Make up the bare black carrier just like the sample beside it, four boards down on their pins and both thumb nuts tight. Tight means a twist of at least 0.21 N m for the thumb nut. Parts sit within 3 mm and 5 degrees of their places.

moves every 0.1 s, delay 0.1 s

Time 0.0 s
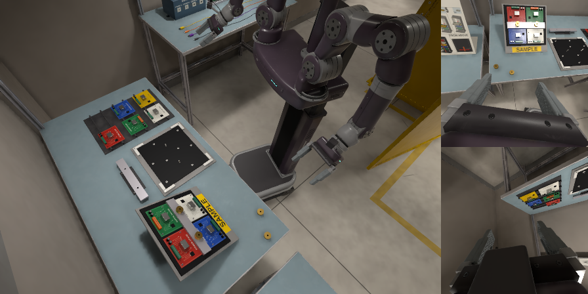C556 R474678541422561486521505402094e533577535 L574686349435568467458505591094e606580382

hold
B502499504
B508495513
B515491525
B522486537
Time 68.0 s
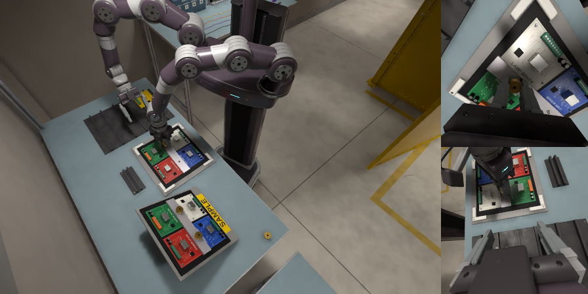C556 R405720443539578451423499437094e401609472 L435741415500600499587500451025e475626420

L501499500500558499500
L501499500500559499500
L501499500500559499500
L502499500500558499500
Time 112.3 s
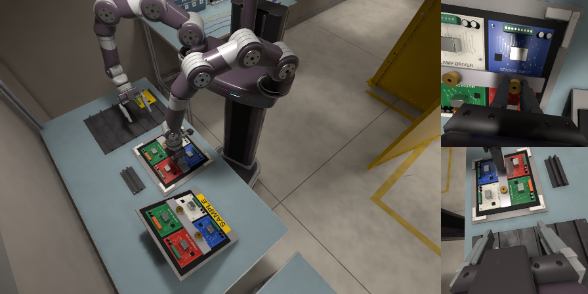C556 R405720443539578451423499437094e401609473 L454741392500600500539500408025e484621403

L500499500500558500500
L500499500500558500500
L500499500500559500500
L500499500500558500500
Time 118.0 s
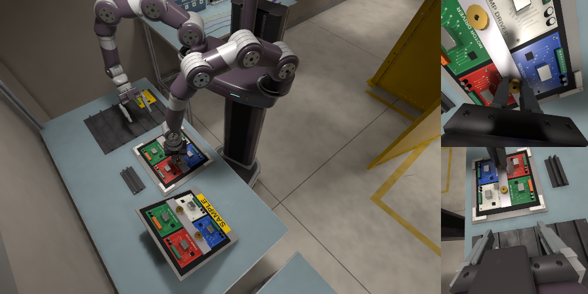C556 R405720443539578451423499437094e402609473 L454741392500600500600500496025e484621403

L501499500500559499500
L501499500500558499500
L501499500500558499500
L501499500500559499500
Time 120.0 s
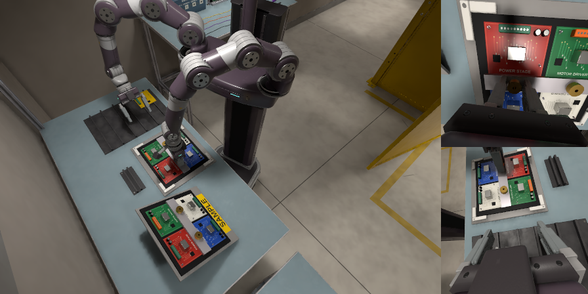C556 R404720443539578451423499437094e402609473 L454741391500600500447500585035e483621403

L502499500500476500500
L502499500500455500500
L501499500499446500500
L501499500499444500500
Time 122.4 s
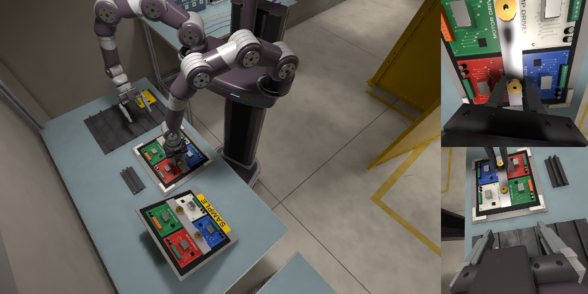C556 R405720443539578451423499437094e402609473 L454741391501600500587499549035e484622403

L501499500499444500500
L501499501499448500480
L501499501500468501500
L501499500500489501500
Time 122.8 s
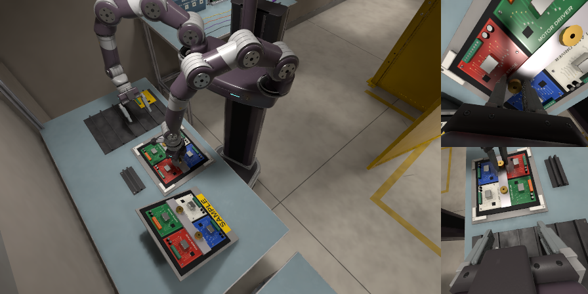C556 R405720443539578451423499437094e402609473 L454741392501600500517500599026e484622403

hold
hold
hold
L501499500500522500500
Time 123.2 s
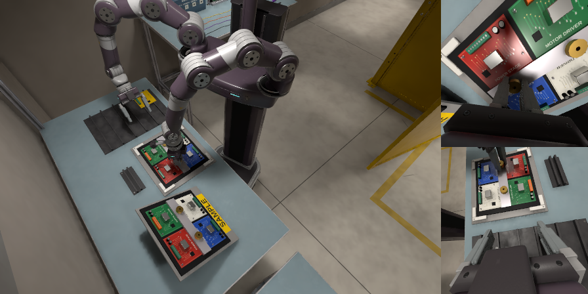C556 R405720443539578451422499437094e402609473 L454741392500600500512500599025e484622403

L501499500500544500500
L501499500500550500500
L501499500500550500500
L501499500500551500500
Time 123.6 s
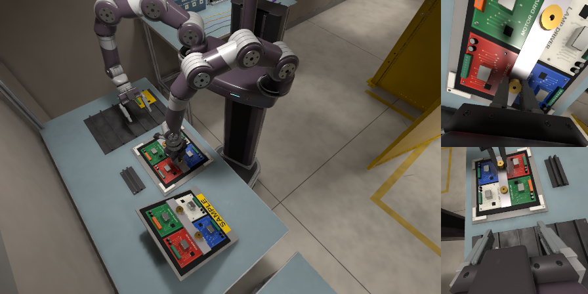C556 R405720443539578451423499437094e402609473 L454741392500600500567500574025e484622403

L501499500500551500500
L501499500500551499500
L501499500500551499500
L501499500500551499500
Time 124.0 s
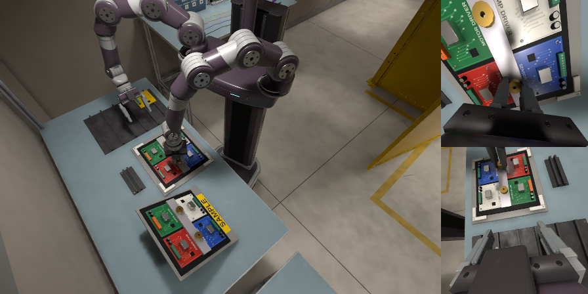C556 R405720443539578451423499437094e402609473 L454741392500600499600500505025e484622403

L501499500500550499500
L501499500500550499500
L501499500500551499500
L501499500500551499500
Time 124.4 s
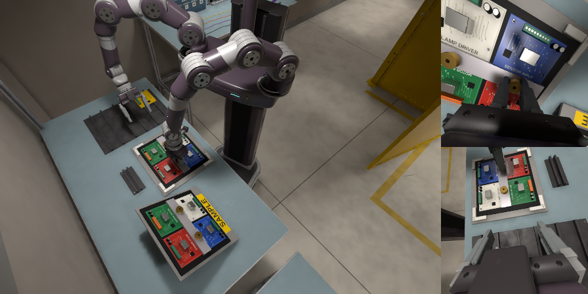C556 R405720443539578451423499437094e402609473 L454741392500600500575500433025e484622403

L501499500500551499500
L501499500500550499500
L501499500500550499500
L501499500500551500500
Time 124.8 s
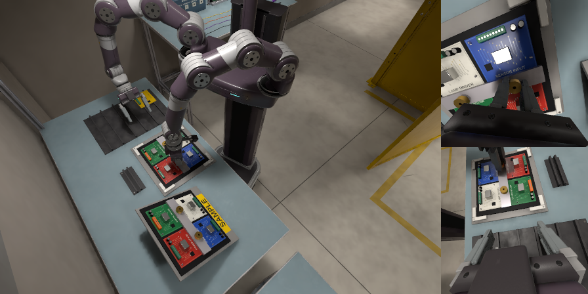C556 R405720443539578451423499437094e402609473 L454741392500600500506500400025e484622403

L501499500500549500500
L501499500500541500500
L501499500500532500500
L501499500500528500500
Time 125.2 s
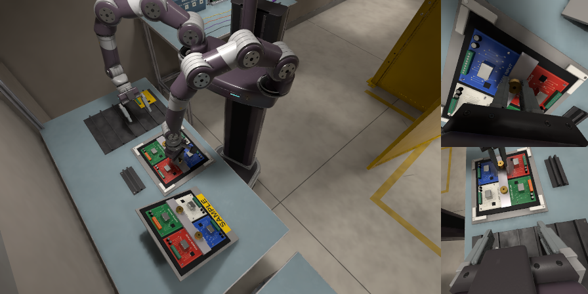C556 R405720443539578451423499437094e402609473 L454741391500600500443500418025e484622403

L501499500500528500500
L501499500500528500500
L501499500500526500500
L501499500500520500500
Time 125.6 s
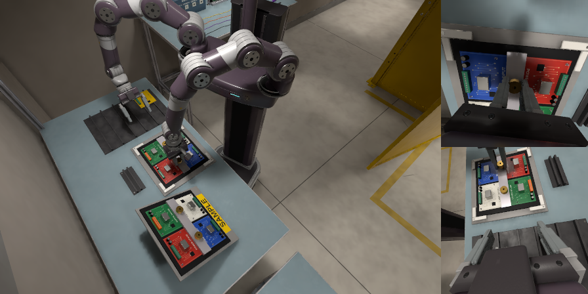C556 R405720443539578451423499437094e402609473 L454741391500600500414500449025e484622403

L501499500500513500500
L501499500500510500500
L501499500500510500500
L501499500500510500500
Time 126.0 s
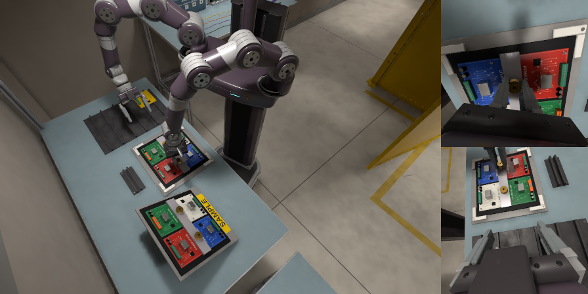C556 R405720443539578451423499437094e402609473 L454741391500600500406500466025e484622403

L501499500500510500500
L501499500500510500500
L501499500500510500500
L501499500500510500500
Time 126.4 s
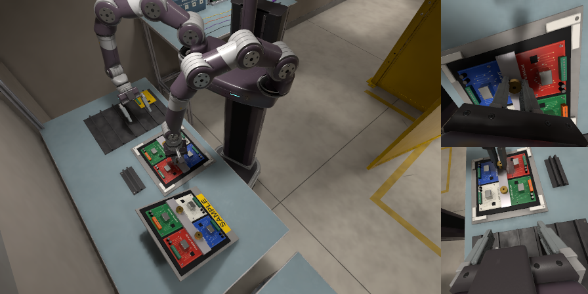C556 R405720443539578451423499437094e402609473 L454741391500600500402500479025e484622403

L501499500500510500500
L501499500500500500500
hold
hold
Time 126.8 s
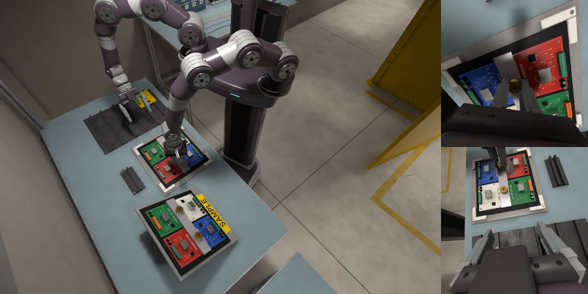C556 R405720443539578451423499437094e402609473 L454741391500600500401500486025e484622403

hold
hold
L501499500500498500511
hold
hold
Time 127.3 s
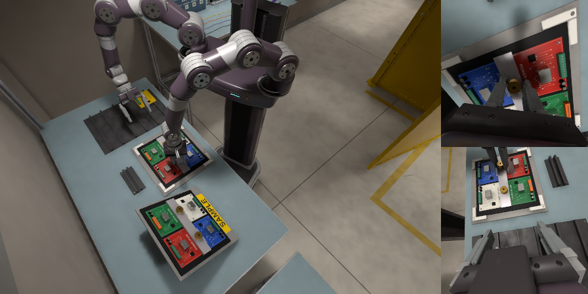C556 R405720443539578451423499437094e402609473 L454741391500600500401500484036e484622403

L502493501500500500500
L502484501
L504473501
L508463501500500500507
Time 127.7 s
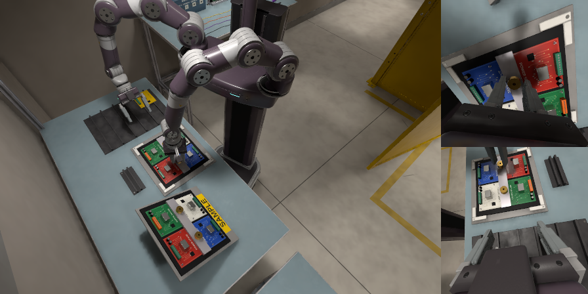C556 R405720443539578451423499437094e402609473 L454737391500600500401500484036e484619403

L517458501
L527458502500500500525
L532464503
L532474503500500499519
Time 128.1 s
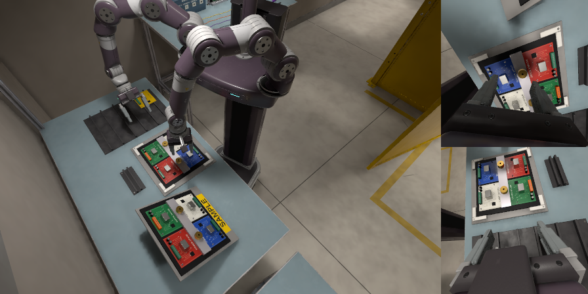C556 R405720443539578451423499437094e402609473 L462719392499600499401499484068e490601404

L528483502
L523489501501500499507
L518494501
L513496501
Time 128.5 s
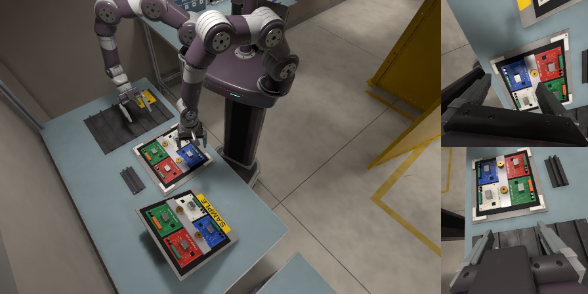C556 R405720443539578451423499437094e402609473 L474712393499600500401499484094e498590404

L509497501
hold
hold
hold
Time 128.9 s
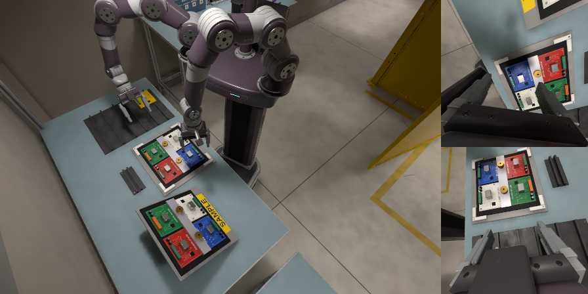C556 R405720443539578451423499437094e402609473 L476711393500600500401500484094e499589404

hold
hold
hold
hold
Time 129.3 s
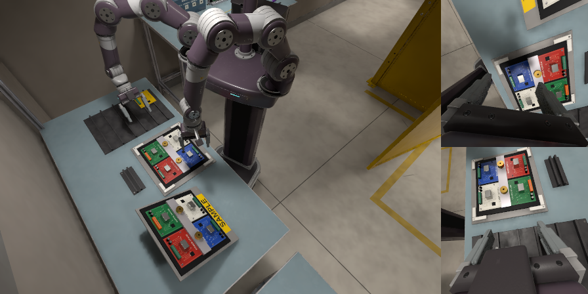C556 R405720443539578451423499437094e402609473 L476711393500600500401500484094e499589404

hold
hold
hold
hold
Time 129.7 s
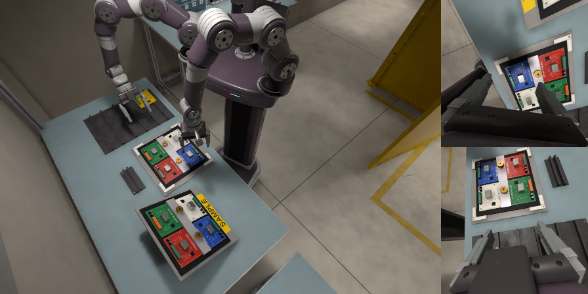C556 R405720443539578451423499437094e402609473 L476711393500600500401500484094e499589404

done
